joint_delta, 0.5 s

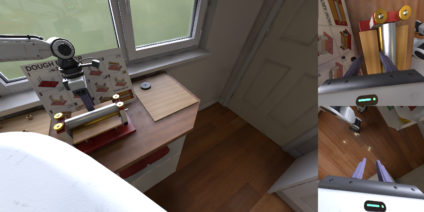R joints 133 74 -118 120 -73 96 121, 361 -339 1062, 0 0 -100, 97 23 0, 40. L joints 19 105 -31 107 107 -78 -23, 319 492 960, -6 -10 -99, -50 -86 12, 66. Torso joints 391. Head 30 45. Camera 141 42 1362, 61 35 -71, 50 -87 0

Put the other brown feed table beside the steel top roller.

R500501500500500500500500 L594465445500472451514493
